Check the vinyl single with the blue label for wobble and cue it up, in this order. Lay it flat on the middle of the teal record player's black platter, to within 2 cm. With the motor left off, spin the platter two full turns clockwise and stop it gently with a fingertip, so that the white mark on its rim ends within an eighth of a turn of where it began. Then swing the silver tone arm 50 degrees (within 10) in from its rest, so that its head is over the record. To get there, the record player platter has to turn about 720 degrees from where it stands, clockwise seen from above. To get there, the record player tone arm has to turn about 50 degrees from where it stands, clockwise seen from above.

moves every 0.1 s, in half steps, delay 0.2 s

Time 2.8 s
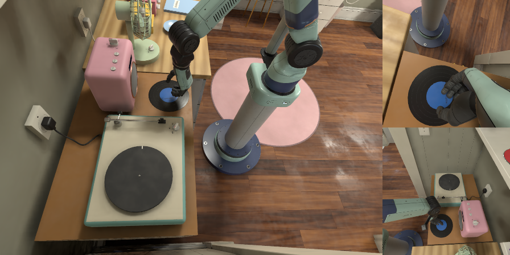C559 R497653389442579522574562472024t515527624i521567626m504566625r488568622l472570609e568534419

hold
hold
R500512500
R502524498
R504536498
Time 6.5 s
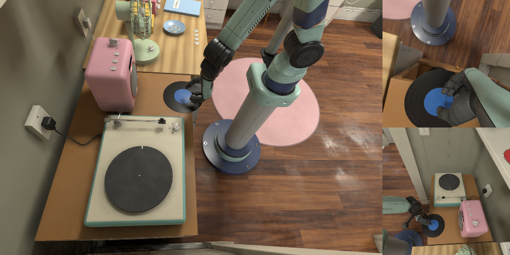C559 R523656384428564527560577478026t515527625i521567625m504568626r488568622l472570609e586524408

R569534470522496538500
R548548479524496540500e487530381
R529554485524496540500
R507550493522496540500
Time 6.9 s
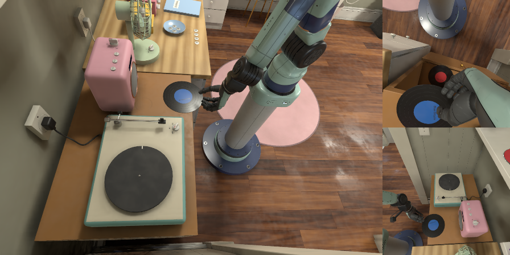C559 R534660380416544533543590490025t515527625i521567625m504567625r488568622l472570609e590525392

R490542499518496536500
R471528507516496533500
R455514513513498527500t500505500i500495500m500495500r500495500l500495500
R455506515510498521500
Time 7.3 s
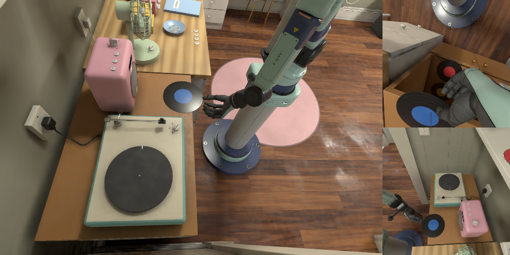C559 R534666380409522535524597501025t515527625i521567625m504567625r488568622l472570609e584534373

R461502514508500515500t500502500i500498500m500498500l500495500
R477500509505500510500t501510497i500495498m500498499l500498500
R487500505t500502500i500499500m500499500r500499500
Rt501510497i500494499m500497499
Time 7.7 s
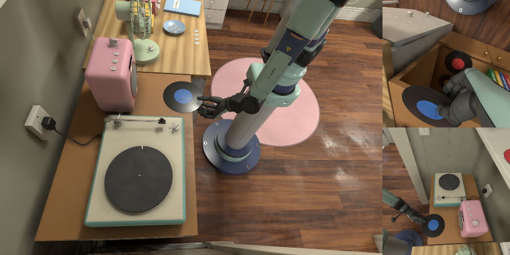C559 R527666382407512535514599506015t515532624i521562625m504563625r488563622l472564609e580539368

R498500500t499500501i500499501m500497501r500495500l500495500
Rt499501501i500497501m500496501r500495500
Rt499499502i500497501m500496501r500494500l500495500
Rt500502501i500495500m500494500r500494500l500495500
